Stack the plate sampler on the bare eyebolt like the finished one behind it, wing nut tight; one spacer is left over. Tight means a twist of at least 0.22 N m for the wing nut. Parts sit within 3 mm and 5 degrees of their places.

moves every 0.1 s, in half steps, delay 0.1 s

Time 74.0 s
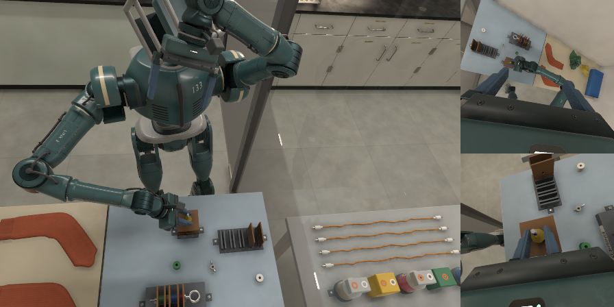C556 R492756350564576509514500401026e384698352 L481626368481583447408467481110e547628417

R500502500501500502518
hold
hold
hold
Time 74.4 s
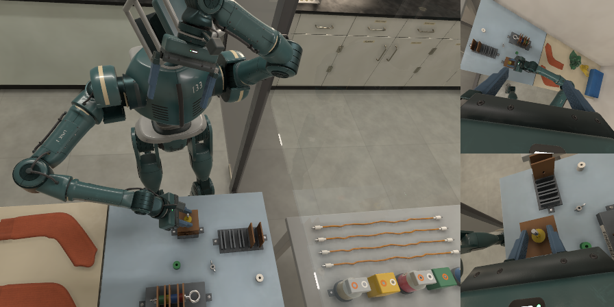C556 R492756350564577509514500401042e384698352 L481626368481583447408467481110e547628417

hold
hold
R502496499
R502490499
R505482497506506501500
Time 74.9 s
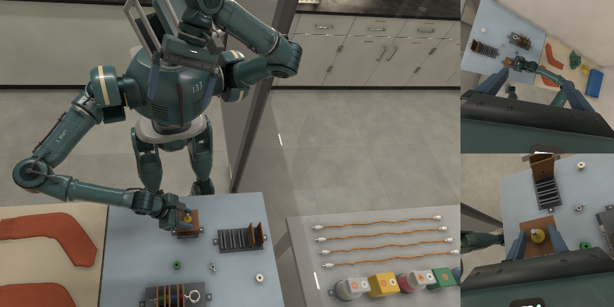C556 R492755350564577509514500401044e384697352 L481626368481583447408467481110e547628417

R511478495516518502500
R522476490528536503500e518486491
R536474486547556505500e533484485
R547472481559570510500
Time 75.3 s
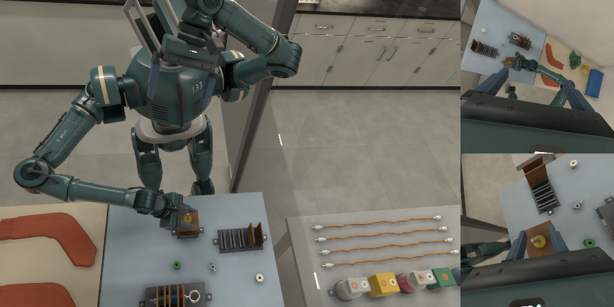C556 R495751348564576509494516401044e386696351 L481626368481583447408467481110e547628417

R553470482563574509500
R555472481565576508500
R557478482565578508500
R562496486566578510500
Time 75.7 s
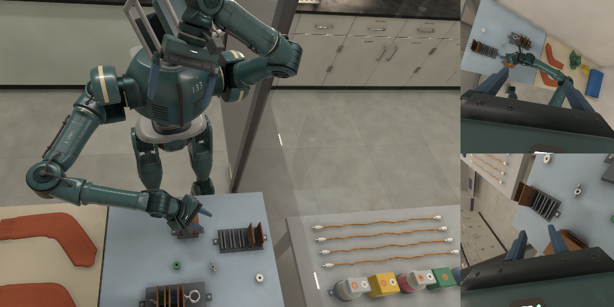C556 R507745344565576509446554436044e396693348 L481626368481583447408467481110e547628417

R570518490566578510500
R575536494566578510540e577512493
R578548499566578510540e580516498
R578552502565578508540
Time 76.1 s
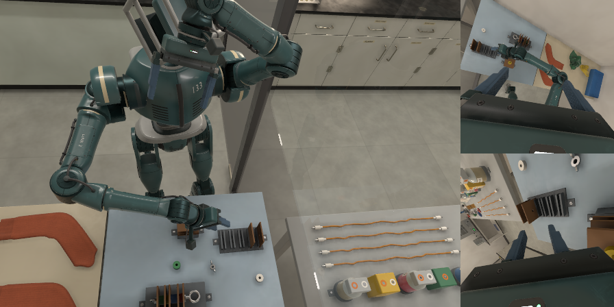C556 R524751342565576509424563515053e415695345 L481626368481583447408467481110e547628417

R577554505565576508540
R575554506568578509534
R575552509568578509500
R570550509565574508500
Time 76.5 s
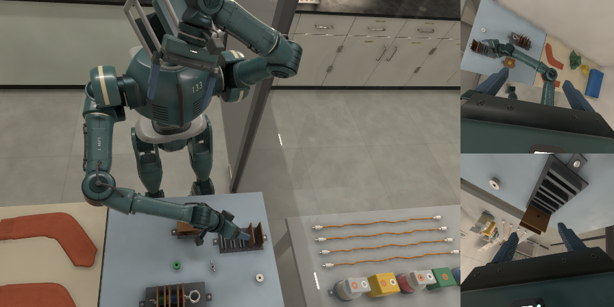C556 R538761343566575509444540572084e428701347 L481626368481583447408467481110e547628417

R560546508560568508500
R544534505548556507500
R527520504529536505500
R511510502514518500500
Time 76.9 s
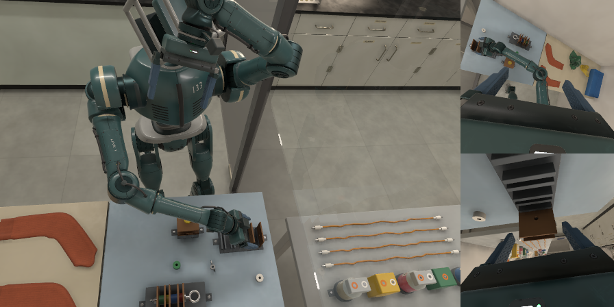C556 R550769345566575509482504598096e442707353 L481626368481583447408467481110e547628417

hold
hold
hold
hold
R500506500500500500494
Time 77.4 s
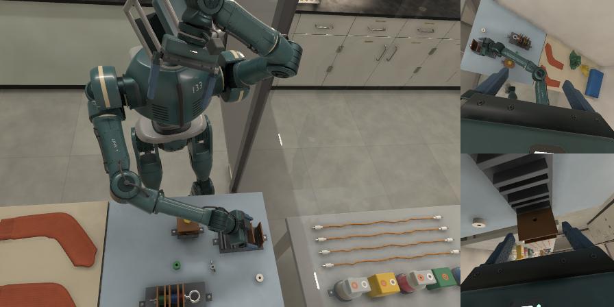C556 R551770345567574509487500599096e443708353 L481626368481583447408467481110e547628417

R500514500500500500491
R500530500
R500540500500500500497
R501536502
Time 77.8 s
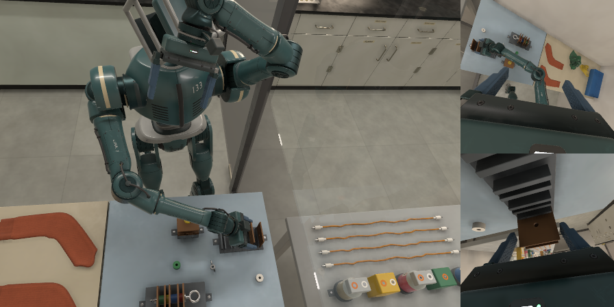C556 R551775345567574509486500599084e444710354 L481626368481583447408467481110e547628417

R501522502
R500510500
hold
hold
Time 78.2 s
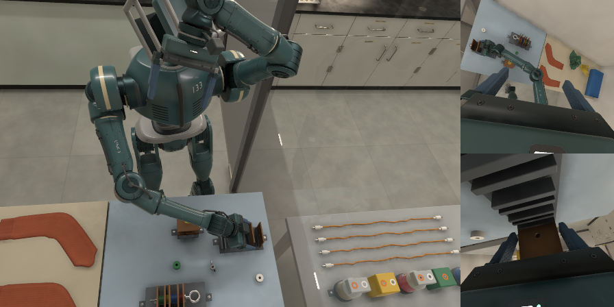C556 R551779345567574509487500599084e445713356 L481626368481583447408467481110e547628417

R500500500500500500460
R500500500500500500460
R500500500500500500460
R500500500500500500490
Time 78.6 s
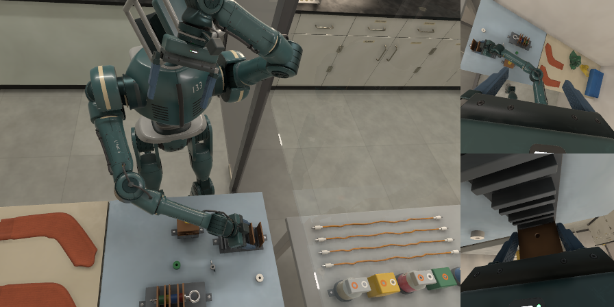C556 R551779345567574509487500599076e445713356 L481626368481583447408467481110e547628417

R500500500500500500490
R500500500500500500490
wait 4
R500488500
R500474500
R499462498498498501500
R499462498496494501500
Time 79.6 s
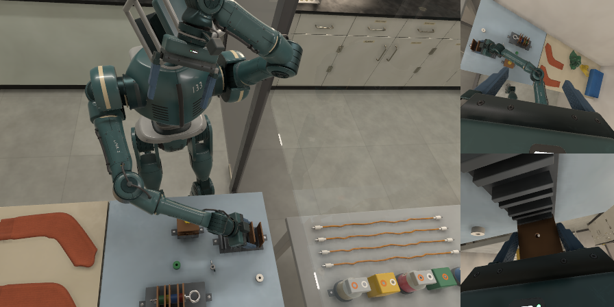C556 R551775345567574509487500599076e444712355 L481626368481583447408467481110e547628417

R496472498482478498500
R489484498463462495500
R472476497447446492500
R452460496439434490500
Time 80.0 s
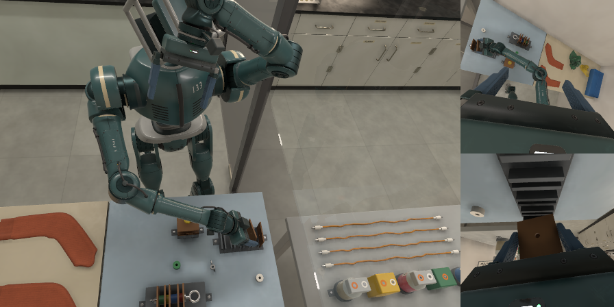C556 R549770345566574508467519593076e442708353 L481626368481583447408467481110e547628417

R429444494434428490500
R420434495434428493500
R416428495434428493500
R415428498434426493500
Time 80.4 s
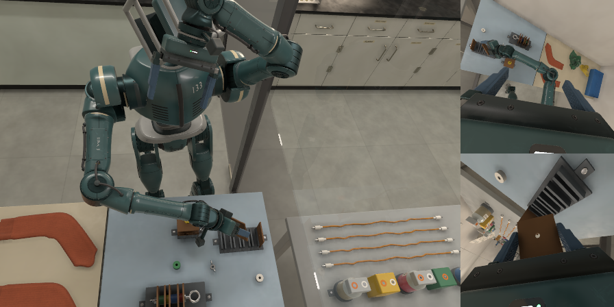C556 R534757343567574506432557545076e427700347 L481626368481583447408467481110e547628417

R416428500431426493500e407450493
R419432500432428494500
R423446502432428494500
R428462506432426494500
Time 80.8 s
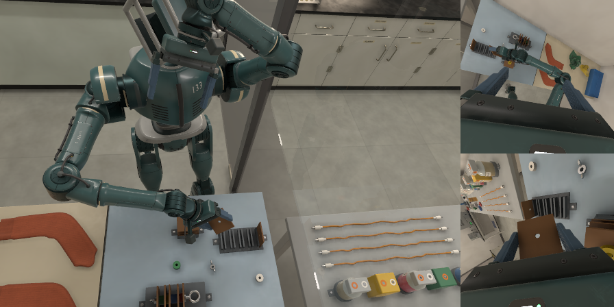C556 R516742343567574504429566473076e408690345 L481626368481583447408467481110e547628417

R436486511435426495500
R440502515433428496500
R442512517433428496500e446498516
R444514517433428496500e445498519
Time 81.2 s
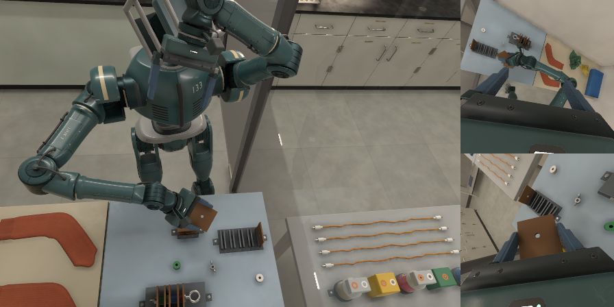C556 R502740346567574503462538416076e393688348 L481626368481583447408467481110e547628417

R450514516436430497500e450500518
R459514515443438497500e460500516
R475510509458458498500
R489506505478476500500
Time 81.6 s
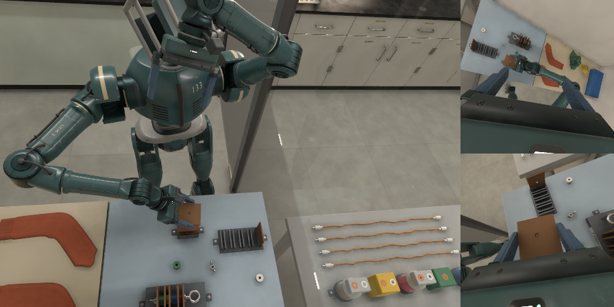C556 R492743349567574502508496400076e383688352 L481626368481583447408467481110e547628417

R497502502491490501500
hold
hold
hold
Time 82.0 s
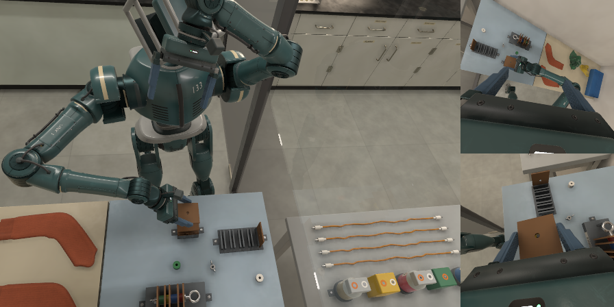C556 R492743350567574502514490402076e381688353 L481626368481583447408467481110e547628417

R502506499
R503512501
R501520502
R501528502501500497500
R501536502506500494500
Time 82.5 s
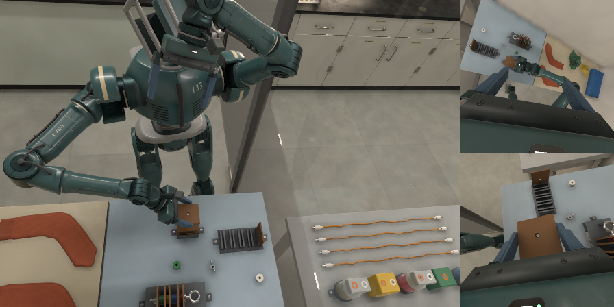C556 R492745350567574502514490402076e382689352 L481626368481583447408467481110e547628417

R500542500512500492500
R500538500517500489500
R499528498516500487500
R498516497
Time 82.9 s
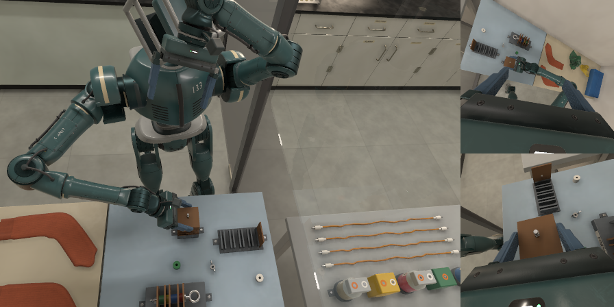C556 R492754350571570508514496401076e381695353 L481626368481583447408467481110e547628417

R499506498502502496500
hold
hold
R500502500500498500517
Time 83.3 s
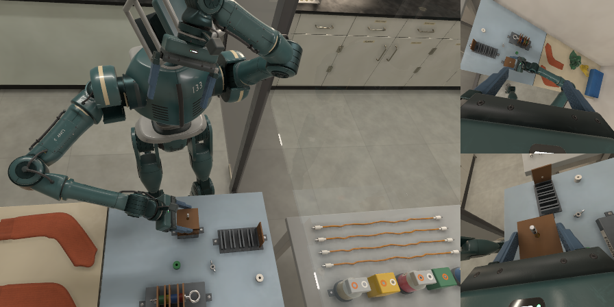C556 R492756349574567509513499401076e380697354 L481626368481583447408467481110e547628417

hold
R502500499500500500500
hold
R500498500
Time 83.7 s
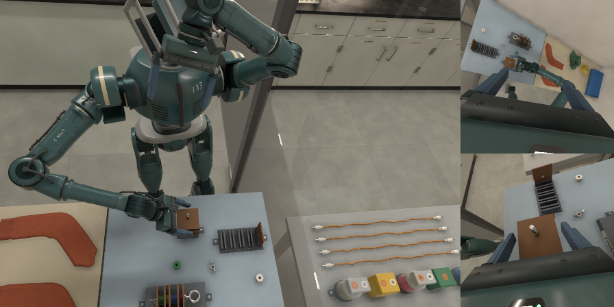C556 R492756349574567510514500401093e380698354 L481626368481583447408467481110e547628417

R500490500
R498478501
R496464501
R486456497
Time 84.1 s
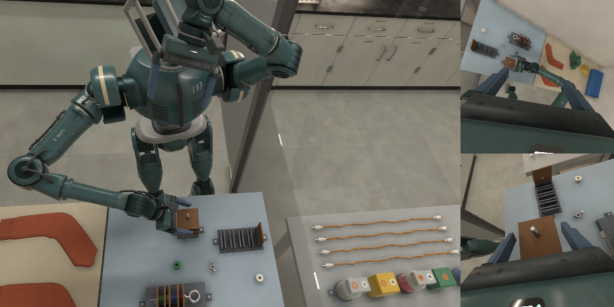C556 R492754349574567510514499401093e380697354 L481626368481583447408467481110e547628417

R465476482
R443502463
R432534437501502502500
R437556417501510502462e474516519
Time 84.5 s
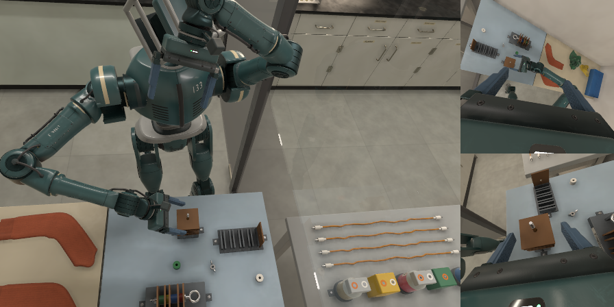C556 R483750344574567510513500401093e371696359 L481626368481583447408467481110e547628417

R457584401501530509500
R482600399500550514500
R510592420501554516500
R528570444503548515500e560510468
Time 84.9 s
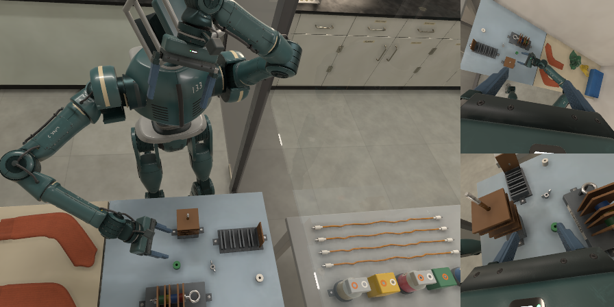C556 R475765326570571496493501400072e373699358 L481626368481583447408467481110e547628417

R537550462500538512500e556522476
R534532478500524507500e541524485
R524514489
R512504497
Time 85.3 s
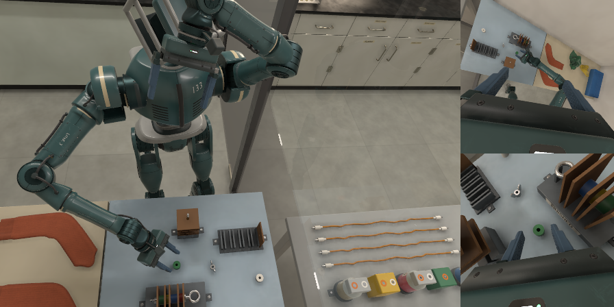C556 R482777317560577478466500406055e386703352 L481626368481583447408467481110e547628417

hold
hold
hold
R503506498500502500490
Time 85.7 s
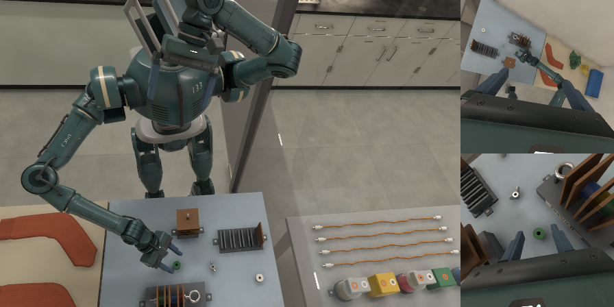C556 R483777317560577478466500406055e386703352 L481626368481583447408467481110e547628417

R506516498500502500486
R508528497
R508536497499500498497
R506534498
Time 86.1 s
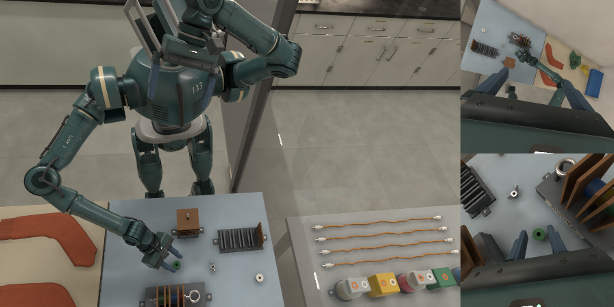C556 R484780316560577478465500406041e388705352 L481626368481583447408467481110e547628417

R503520498
R502508499
hold
hold
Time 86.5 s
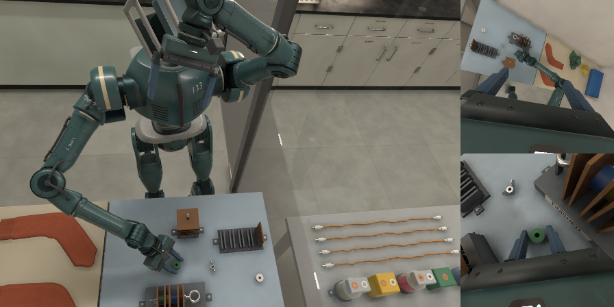C556 R485785316561576477465500406038e390708352 L481626368481583447408467481110e547628417

R500500500500500500463
hold
hold
hold
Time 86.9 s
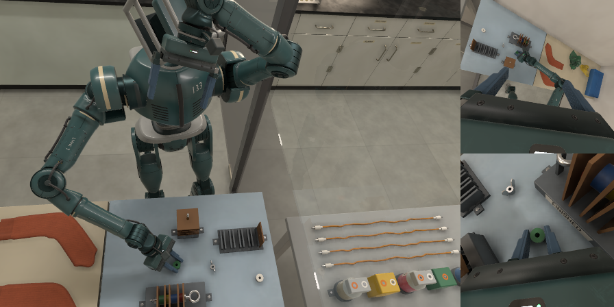C556 R485786316561576477465500406026e390708352 L481626368481583447408467481110e547628417

hold
hold
R500490500
R499474498500498500500
R496440498500492500500
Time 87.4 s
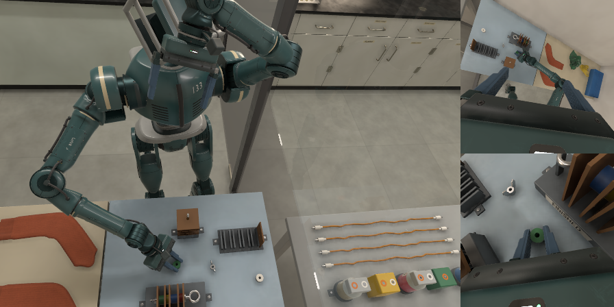C556 R485784316561576477465500406025e390708352 L481626368481583447408467481110e547628417

R491408504498482501500
R488390522497462502500
R486384545497444502500
R490392573497442499500
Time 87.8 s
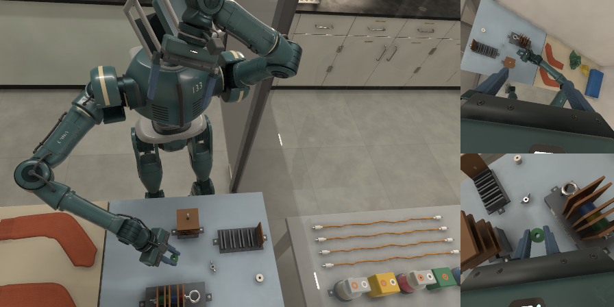C556 R483765319563577488484498401025e384698352 L481626368481583447408467481110e547628417

R495402599499452498500e467466515
R502418609499470498500e474462512
R508434604500486500500
R510458582
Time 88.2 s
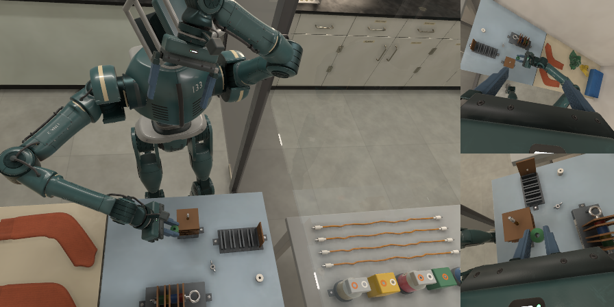C556 R482745339564576505513496401025e376690355 L481626368481583447408467481110e547628417

R511478550
R506492524
hold
hold
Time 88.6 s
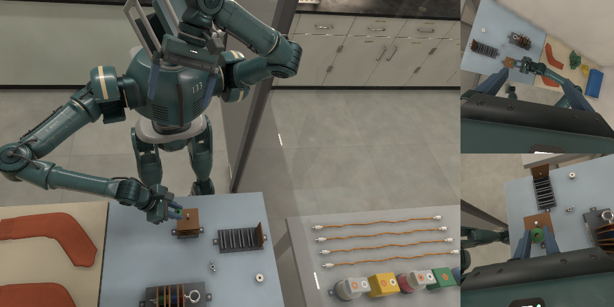C556 R484740349564576506514497401025e375687356 L481626368481583447408467481110e547628417

hold
R516502502
R531504504
R538504507
R534502504
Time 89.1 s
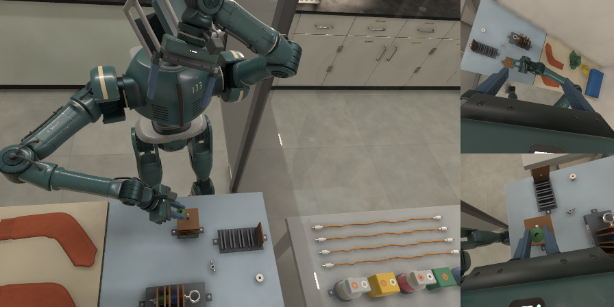C556 R487741349564576506514497401025e378687354 L481626368481583447407467481110e547628417

R521504503
R508510502
R501518502
R499524503
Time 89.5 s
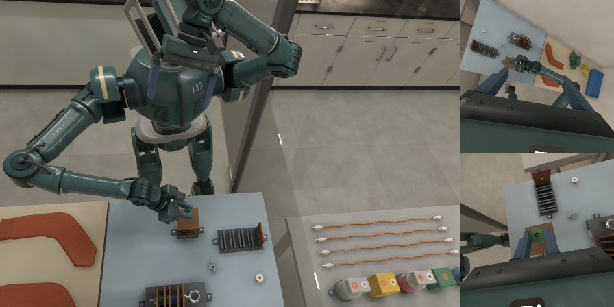C556 R492742350564576506514497401025e383687352 L481626368481583447408467481110e547628417

R499532503
R498538501503500501500
R500536500506500501500
R501530497506500501500
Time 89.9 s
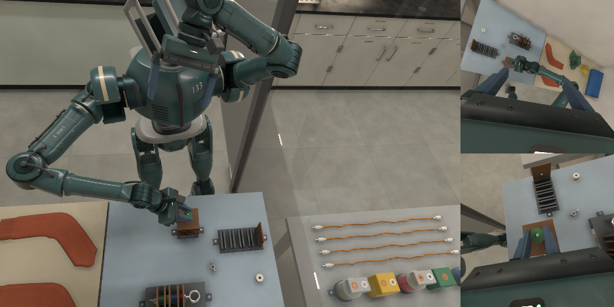C556 R492748350564576507514497401025e383691352 L481626368481583447408467481110e547628417

R499516498e508498497
Re502492499
R500500500
hold
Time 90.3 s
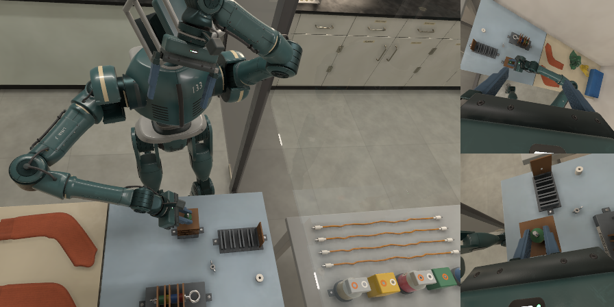C556 R492752350564576509514500401025e384691351 L481626368481583447408467481110e547628417

hold
R500500500500500500519
hold
hold
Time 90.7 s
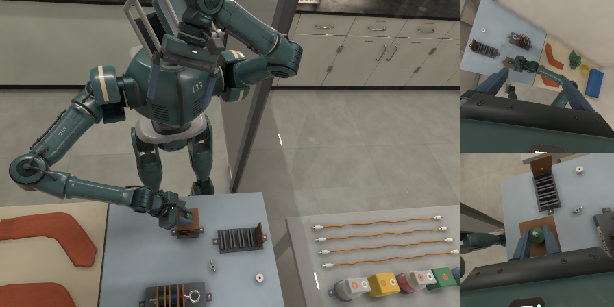C556 R492752349564577509514500401031e384691351 L481626368481583447408467481110e547628417

hold
R500498500
R500492500
R502484499503504501500
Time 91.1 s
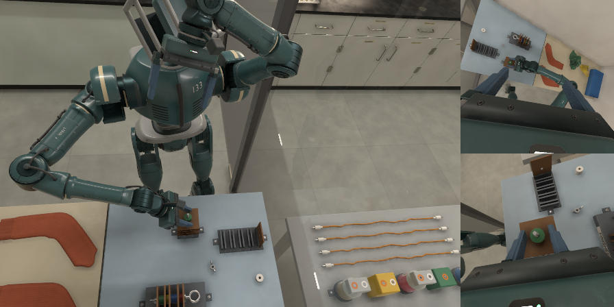C556 R492752350564577509514500401044e384691351 L481626368481583447408467481110e547628417

R503484501513514501500
R507490500525528502500
R521490499542550506500
R541486497556566509500
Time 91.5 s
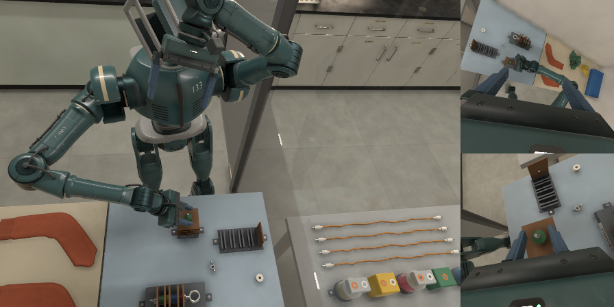C556 R493749350564576509503509400044e385690351 L481626368481583447408467481110e547628417

R567478497561574510500
R589472497563576509500
R600474497565578508500
R600484497565578508500e597488484
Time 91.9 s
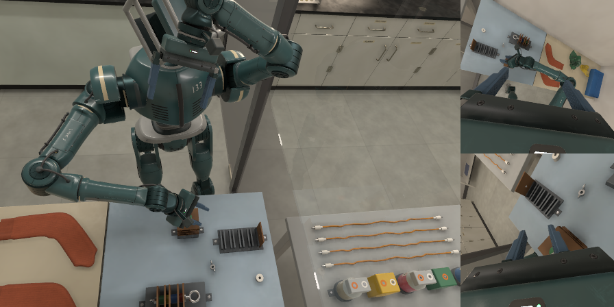C556 R506745349564576509455547424044e397689347 L481626368481583447407467481110e547628417

R598504496565576508500e597494492
R595526495565576508540e594512498
R590544496566576510540
R589552497566576510540
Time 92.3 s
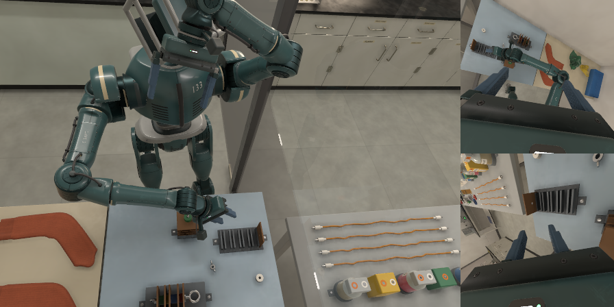C556 R527745348565575509426566488049e418689345 L481626368481583447408467481110e547628417

R588554495565576508538
R585554495565578508500
R582554494566576510500
R578556495565574508500
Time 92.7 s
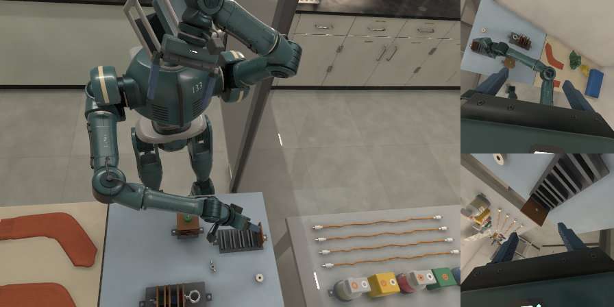C556 R546756347566575509436549559085e438697349 L481626368481583447408467481110e547628417

R562554496560572508500
R543550496555564507500
R519536497539544505500
R506522498523526502500
